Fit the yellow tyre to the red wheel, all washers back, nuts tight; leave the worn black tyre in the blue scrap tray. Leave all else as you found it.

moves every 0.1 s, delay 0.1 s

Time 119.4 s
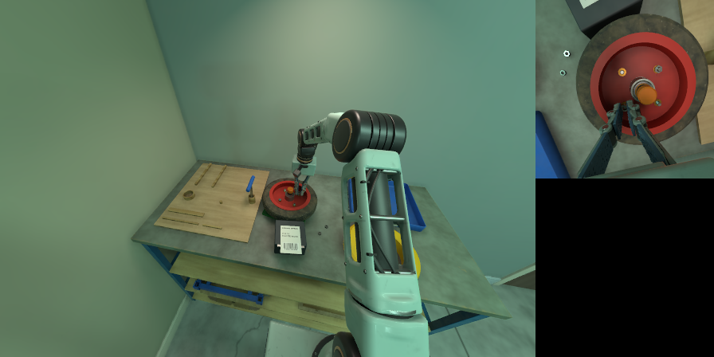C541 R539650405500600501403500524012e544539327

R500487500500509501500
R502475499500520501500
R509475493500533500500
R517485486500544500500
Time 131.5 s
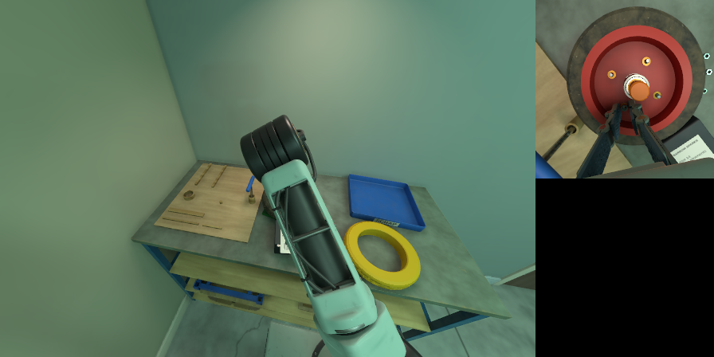C541 R515652396500600500581500442019e504541319

R500501500501553501500
R500500500500553501500e485510498
R500500500500554500500
R500500500500554500500
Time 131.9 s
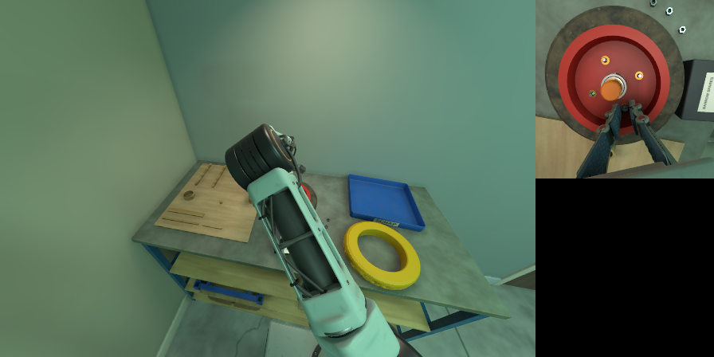C541 R515652396500600500515500401019e497545319

R500500500500553500500
R501500500500553500500e487512498
R500501500500553500500
R500500500501550500500
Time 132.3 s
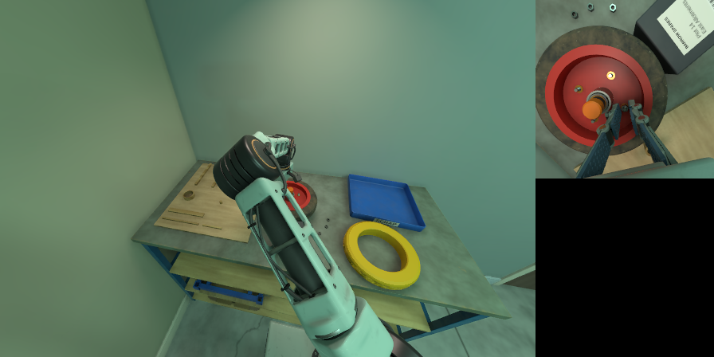C541 R515652396500600500439500421019e492549318

R500500500501531500500
R500500500500511500500
hold
R501500500500500500500
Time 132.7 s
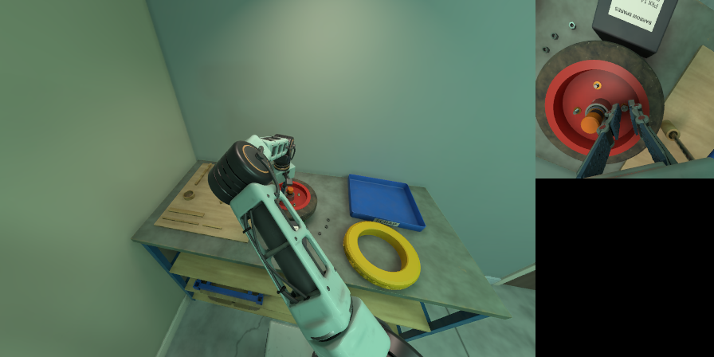C541 R515652396500600500414500449019e489552318

R500500500
R500500500500500500495
R500500500500499500500
R500500500500494500481
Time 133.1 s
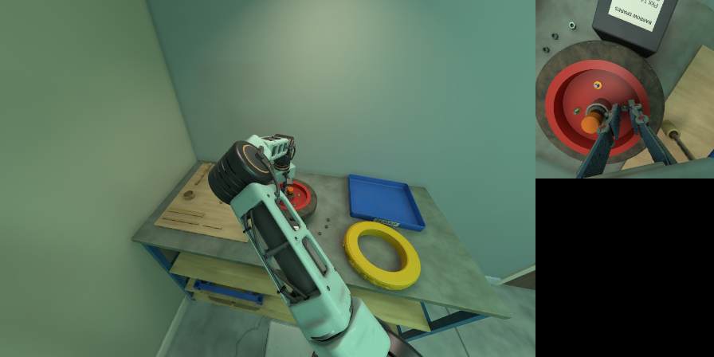C541 R515652396500600500414500449016e489552318

R500500500500476500500e503497501
R500500500500457500500
R500500500500448500500
R500500500500446500500
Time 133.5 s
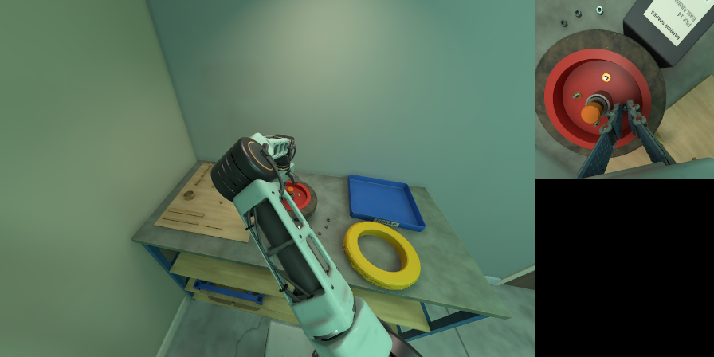C541 R515652396500600501444501417012e491550318

R500500500499446500500e512491502
R500500500499446499500
R500500500500447499500
R500500500500446500500
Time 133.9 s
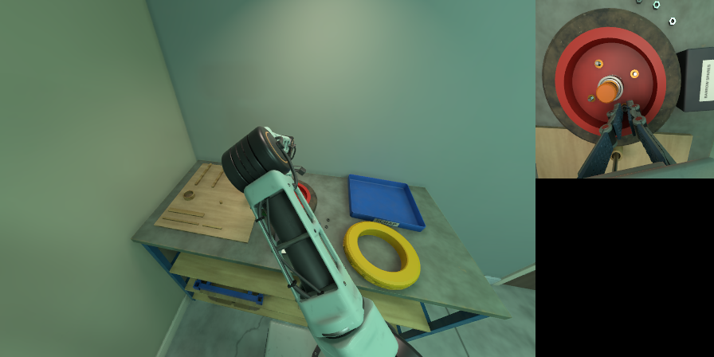C541 R515652396500600501521500402012e496546318

R500500500499447500500
R500500500499446500500e513493501
R500500499499446499500
R500500499500447499500
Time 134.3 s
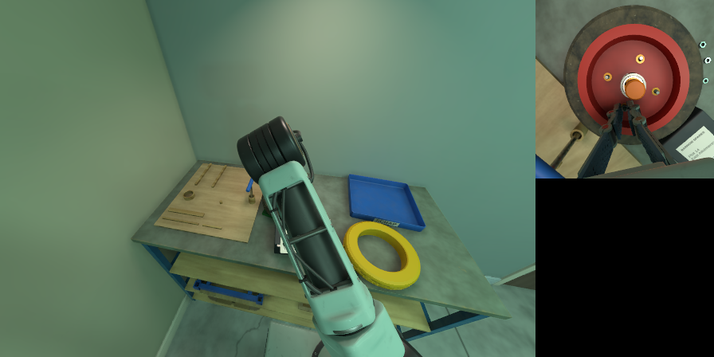C541 R515652396500600501585500448012e503541319

R500500499500447500500
R500500499499447500500
R500500499499446499500
R500500499499447499500e513497502
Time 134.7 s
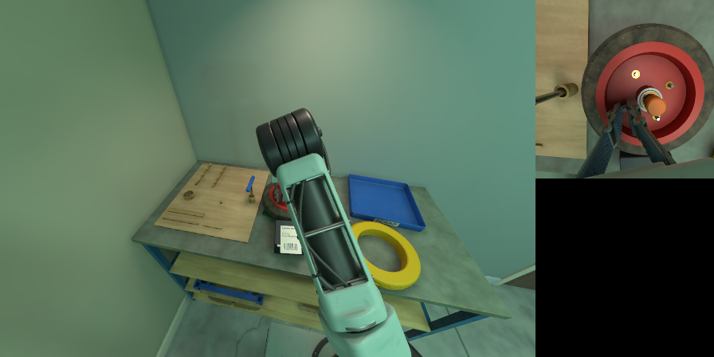C541 R515652396500600501597500524012e510538320

R500500499499446499500
R500500499500446499500
R500500499500446500500
R500500500500447500500
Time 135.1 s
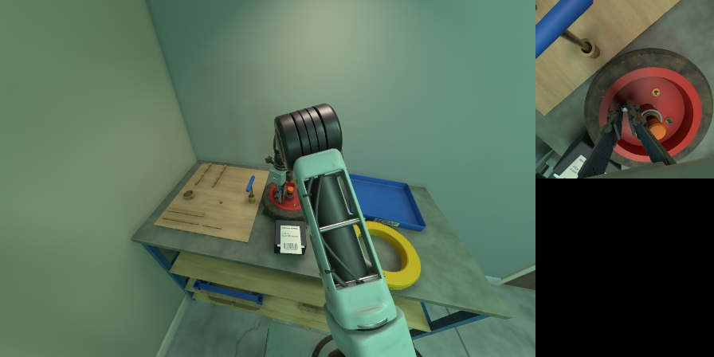C541 R515652396500600501550499587012e516536321

R500500500500447499500e513498503
R500500500500447499500
R500500500500447499500
R500500500500446499500
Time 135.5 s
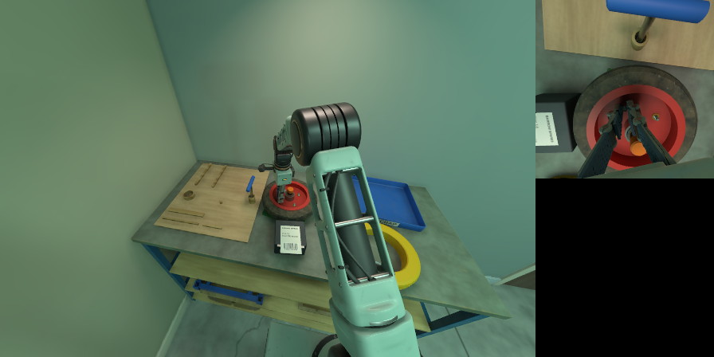C541 R515652396500600501473499596012e523535322

R500500500500446499500e513500503
R500500500499449500500
R500500500499468500500
hold
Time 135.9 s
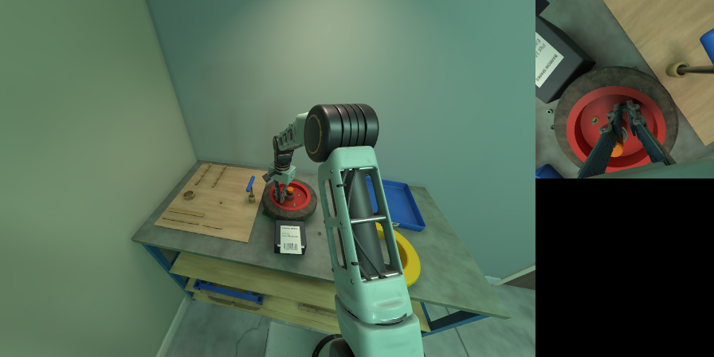C541 R515652396500600500415500552012e530535323

R500500500500499500500
hold
R500500500500500500510
R500500500500501500507
R500500500500506500500
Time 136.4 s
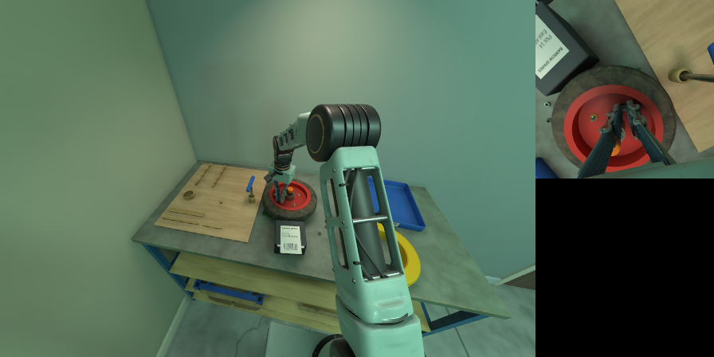C541 R515652396500600500413500549013e531535323

R500500500500524500500
R500500500500543500500
R500500500500551500500
R500500500500554500500e481501497
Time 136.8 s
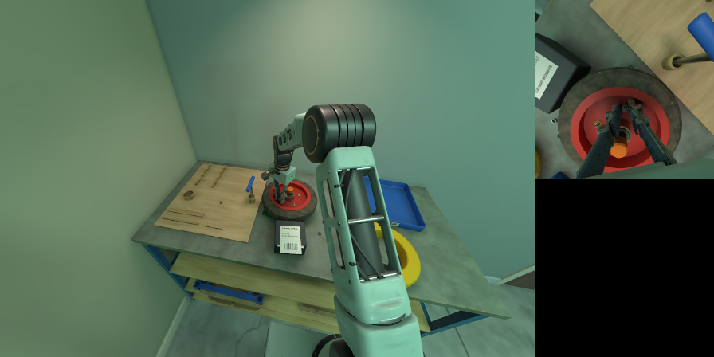C541 R515652396500600500434500575019e528535323

R500500500500554500500
R500500500500554500500
R500500500500554500500
R500501500501553501500
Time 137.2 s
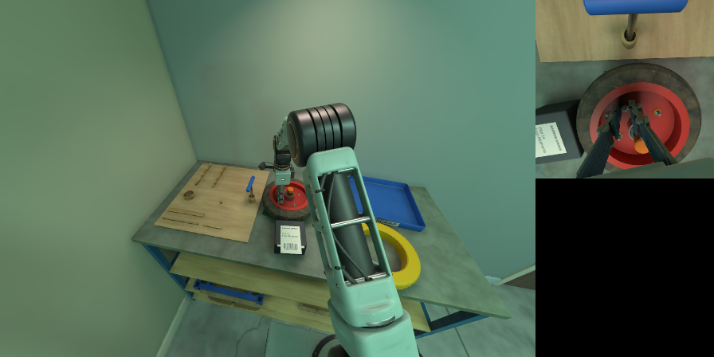C541 R515652396500600500508500600019e521535322

R500501500501553501500e482503497
R500500500500554500500
R499500500500553500500
R500500500500553500500
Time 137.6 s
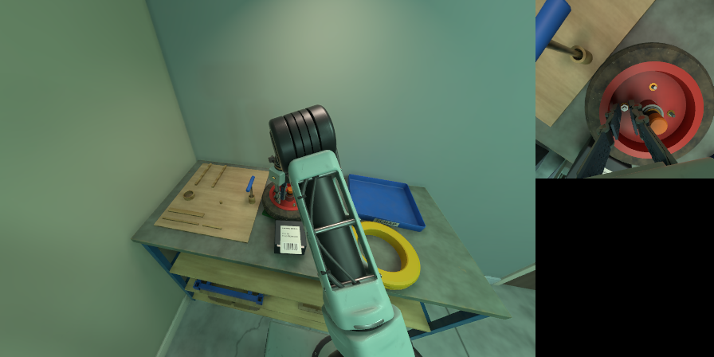C541 R515652396500600500577500563019e513537321

R501500500500553501500
R500500500500554501500
R500500500500554500500e482508498
R500500500500553500500
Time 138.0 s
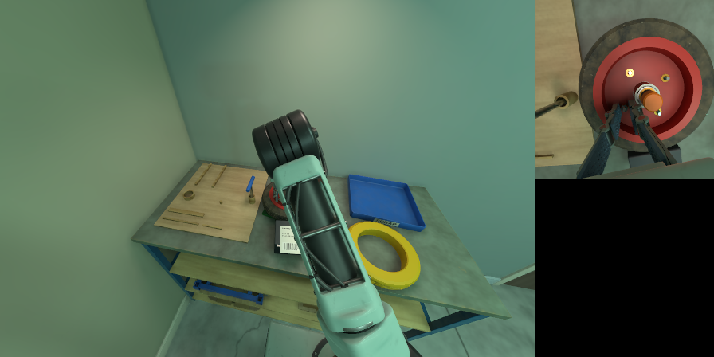C541 R515652396500600500599500488019e507539320

R499500500500553500500
R500500500500553500500
R500500500500553500500e485510498
R501501500501554501500
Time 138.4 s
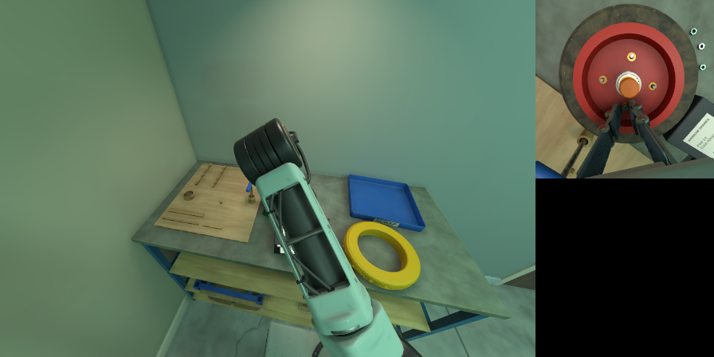C541 R515652396500600500561500420019e500543319

R500501500501553501500
R500500500500553500500e485512498
R500500500500553500500
R499501500500554500500
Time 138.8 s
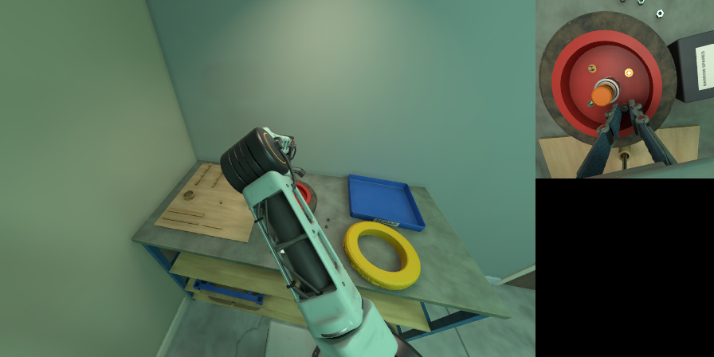C541 R515652396500600500485500401019e494547318

R500500500500553501500
R500500500500549501500e489511499
R500500499500531500500
R500500500
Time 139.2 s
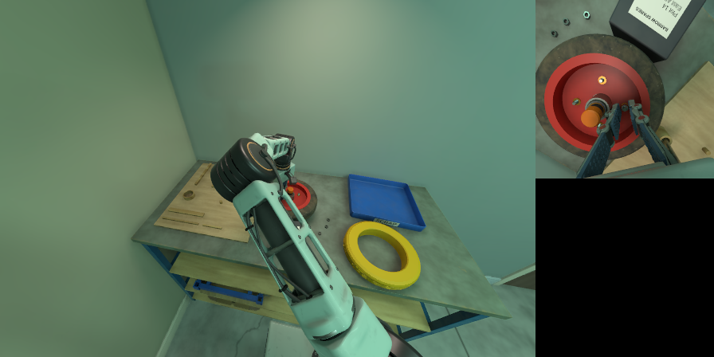C541 R515652396500600500420500440019e490551318

R501500500500502500500
hold
R500500500500500500495
R500500500500499500500
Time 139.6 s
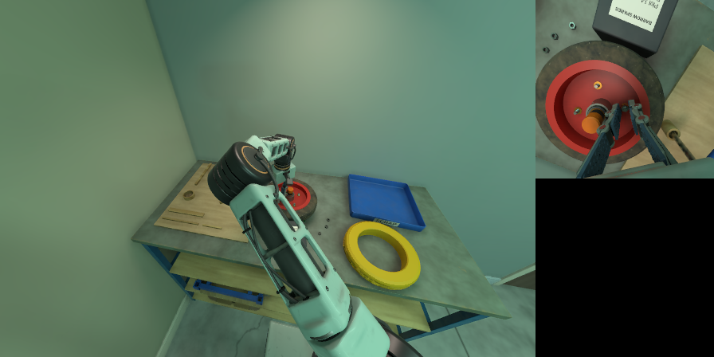C541 R515652396500600500414500449019e489552318

R500500500500494500484
R500500500500476500500
R500500500500457499500
R500500500500448499500
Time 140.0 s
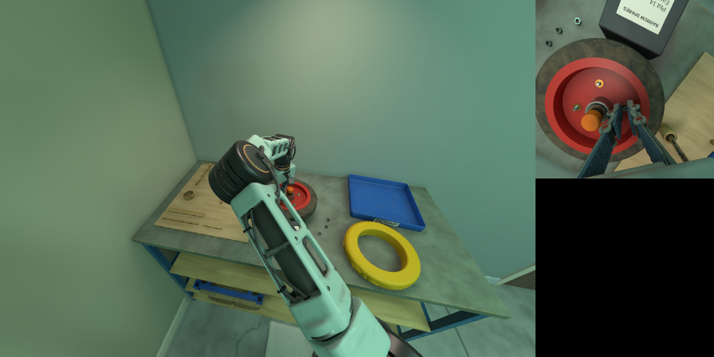C541 R515652396500600500423500437012e490551318

R500500500500447500500e511490501
R500500500499446500500
R500500500499446500500
R500500500500446500500
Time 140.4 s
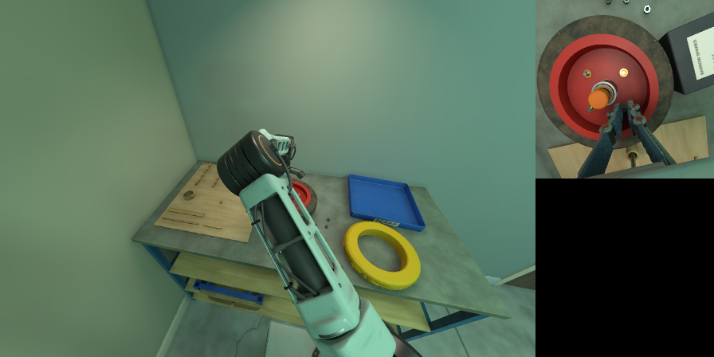C541 R515652396500600501491501400012e495546318

R500500500500446500500e512491501
R500500500499447499500
R500500500499447499500
R500500499500447500500
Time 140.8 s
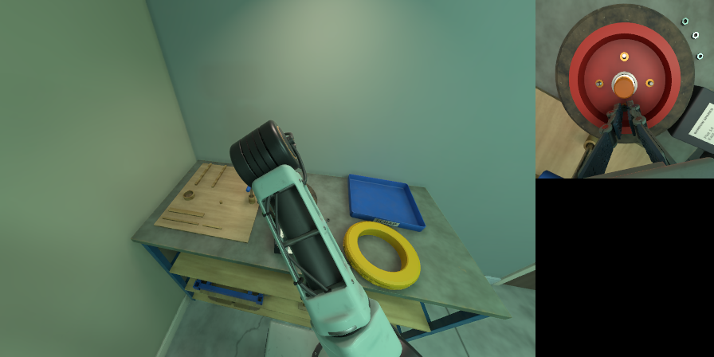C541 R515652396500600501565500424012e500542319

R500500499500446500500
R500500499499447499500
R500500499499447499500e513496502
R500500499499446499500
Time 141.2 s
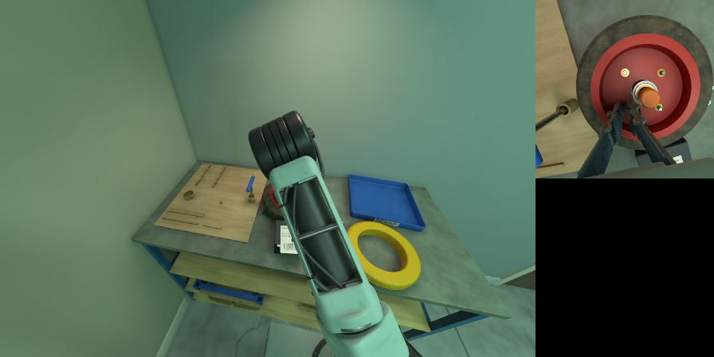C541 R515652396500600501600500494012e508539320

R500500499500447499500
R500500499500446499500
R500500499499447499500
R500500500499447499500e513498503
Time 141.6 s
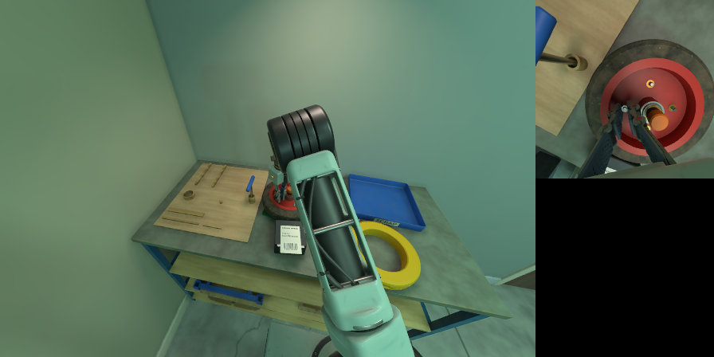C541 R515652396500600501573499568012e514536320

R501500500500446500500
R501500500500446500500
R500500500500446499500
R500500500500447499500e513499502
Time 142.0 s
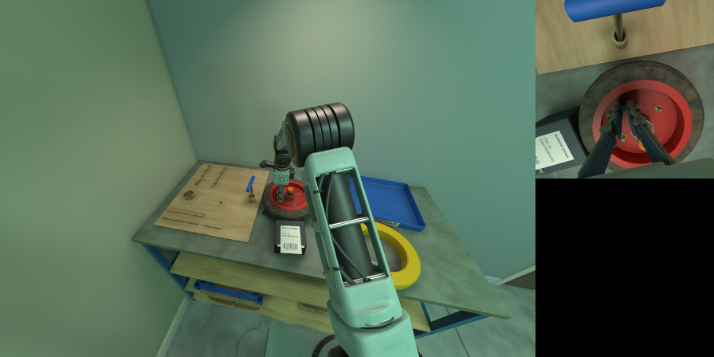C541 R515652396500600500501500600012e521535322

R500500500500447499500
R500500500500447499500
R500500500500450500500
R500500500500469500500
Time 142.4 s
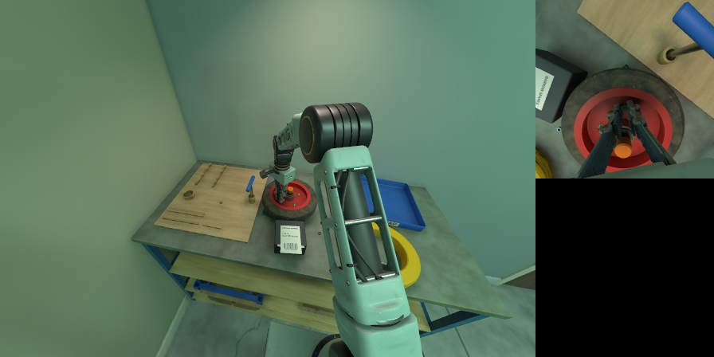C541 R515652396500600501429500571012e528534322

hold
hold
R500500500500500500500
hold
R500500500500500500510
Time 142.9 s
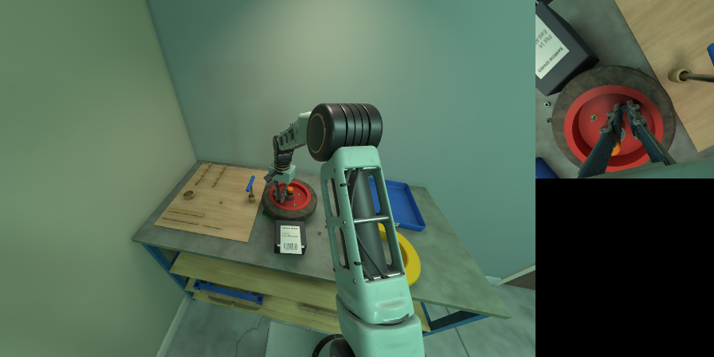C541 R515652396500600501413500549012e531534323

R500500500500501500506
R500500500500506500500
R500500500500524500500e489500499
R500500500500543500500
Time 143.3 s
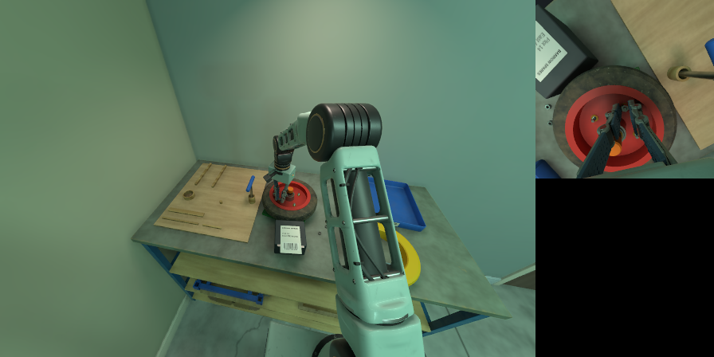C541 R515652396500600501417500556018e530534323

R499500500500551500500
R500500500500553501500
R501500500500553501500
R500500500500554500500e482502498
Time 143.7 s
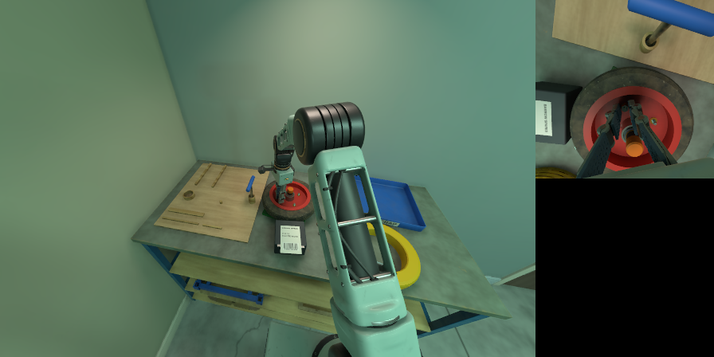C541 R515652396500600501478499597018e524535322

R499500500500554500500
R499500500500553500500
R501500500500553500500
R501500500500554501500e482505498
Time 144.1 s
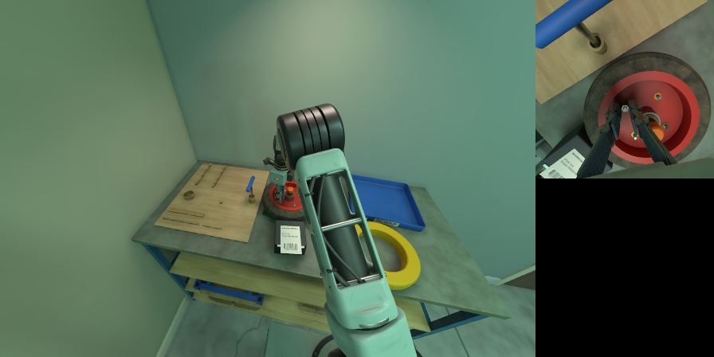C541 R515652396500600500555500584018e517536321

R500500500500554501500
R500500500500553500500
R500500500500553500500
R500501500500554500500
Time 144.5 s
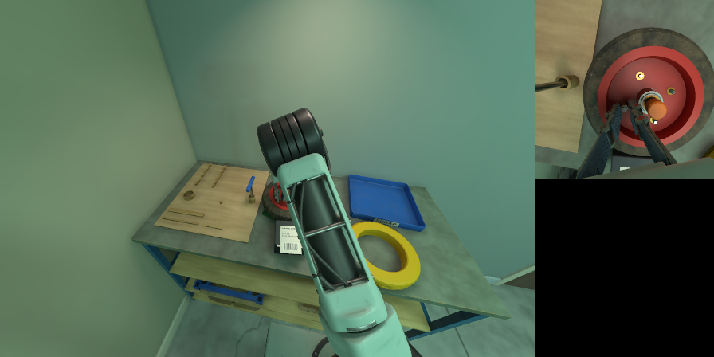C541 R515652396500600500598500518018e510538320

R500501500500553500500
R500500500500553500500e484508497
R500500500500554500500
R500500500501554501500
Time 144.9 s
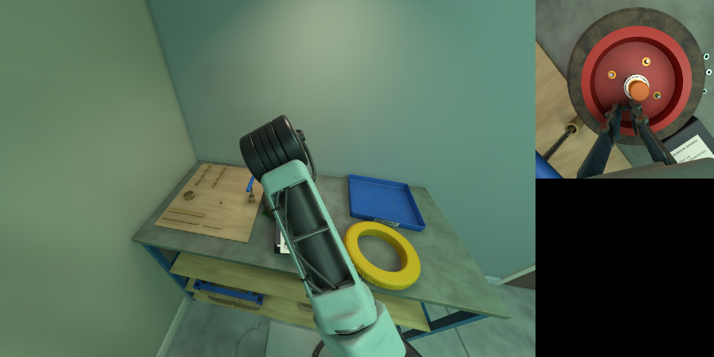C541 R515652396500600500581500442018e503541319

R500500500501553501500e484509497
R501500500500553500500
R499500500500554500500
R500500500500554500500
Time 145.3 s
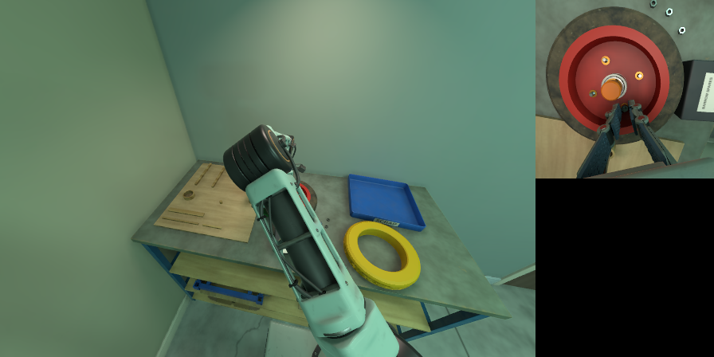C541 R515652396500600500515500401018e497545318

R500500500500554501500
R500501500500553501500
R500501500500554500500e486513498
R500500500500550500500
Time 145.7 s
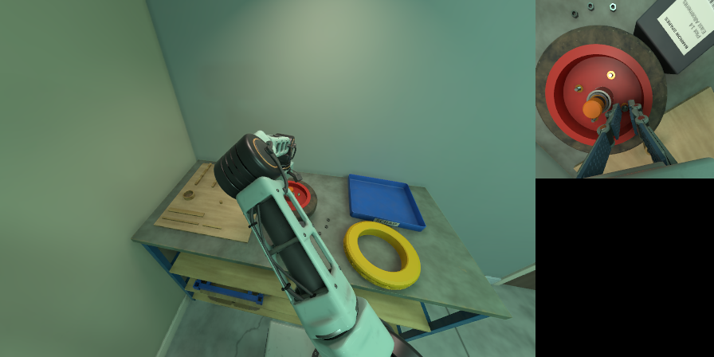C541 R515652396500600500439500420018e492549318

R499500500500531500500
R500500500500512500500
hold
hold
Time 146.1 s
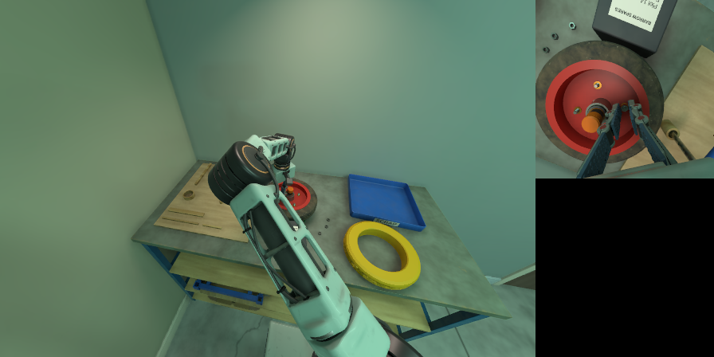C541 R515652396500600500414500449018e489552318

R500500500500498500496
R500500500500494500482
R501500500500477500500
R500500500500459500500e507492500
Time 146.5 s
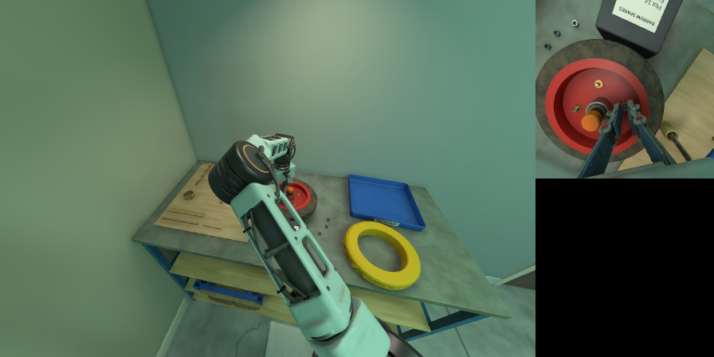C541 R515652396500600500418500442013e489552318

R500500500500450500500
R500500500500447499500
R500500500500447499500
R500500500500448500500e512490501
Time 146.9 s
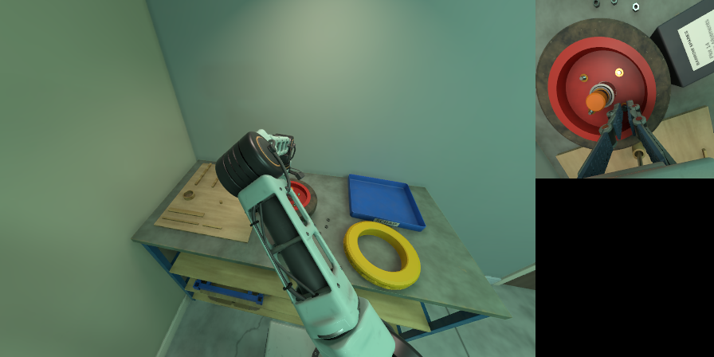C541 R515652396500600501479501402012e493548318

R501500500499448500500
R500500500499448500500
R500500500500448500500
R500500500500448500500e512492501
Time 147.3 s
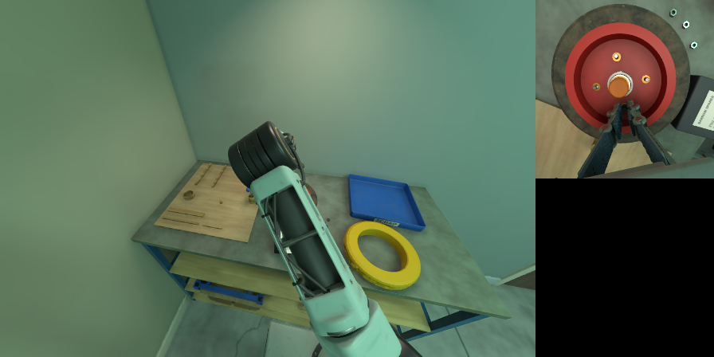C541 R515652396500600500554500416012e499543319

R500500500500448499500
R500500500500447499500
R500500500499447499500
R500500500499448499500
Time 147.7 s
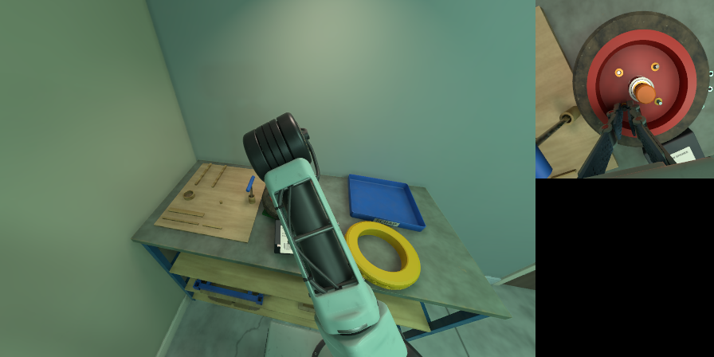C541 R515652396500600501598500479012e505540319

R500500500500449500500
R500500500500448500500e513495502
R500500500500448499500
R500500500500448499500
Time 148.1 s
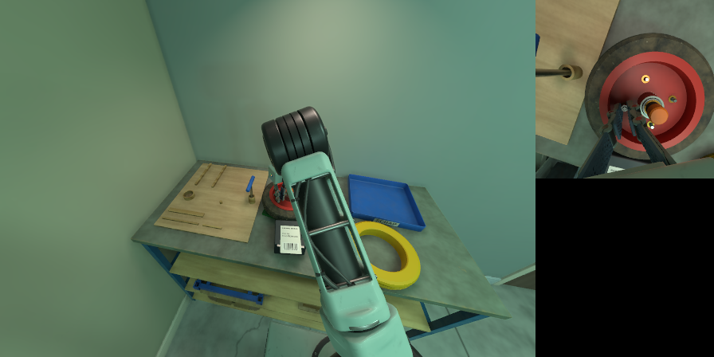C541 R515652396500600500584500554012e512537320

R500500500500448499500
R500500500500447500500
R500500500500447500500
R500500500500448499500e512499502
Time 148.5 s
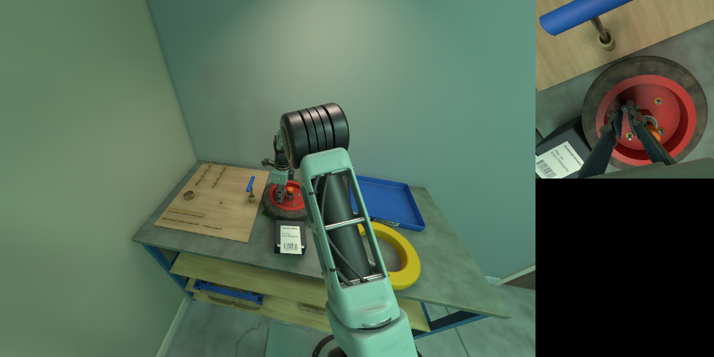C541 R515652396500600500522500598012e519535321

R500500500500448499500
R500500500500451499500
R500500500500469500500
hold
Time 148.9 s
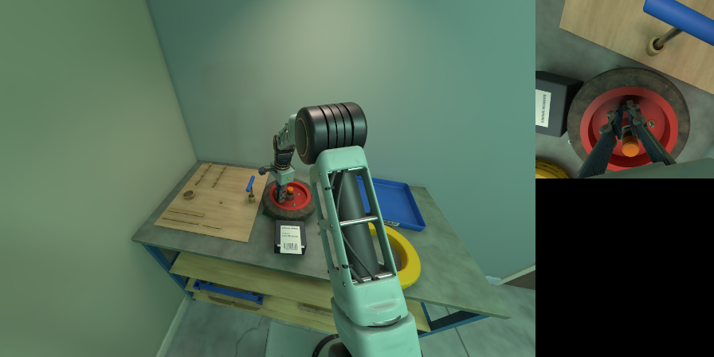C541 R515651396500600500452500588012e525535322

hold
hold
R500500500500501500510
R500500500500506500506
R500500500500525500500
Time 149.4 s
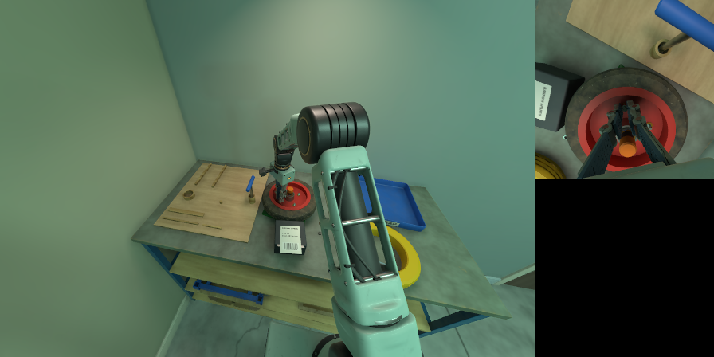C541 R515651396500600501449499586013e526535322

R500500500500544500500
R499500500500554500500e481502497
R500500500500555501500
R500500500500556501500
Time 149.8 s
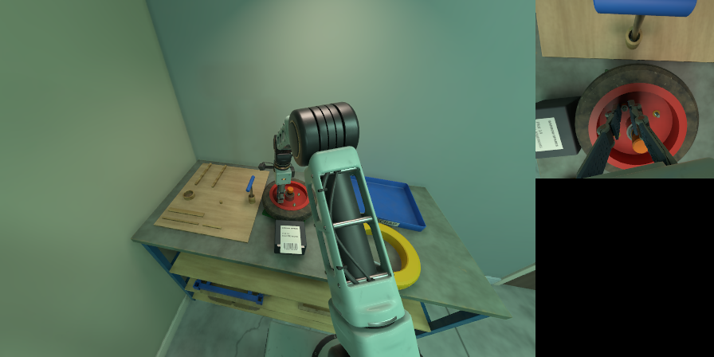C541 R515651396500600500502500600018e521535321

R501500500500555500500
R500500500500556500500e480505497
R499500500500556500500
R500500500500555500500
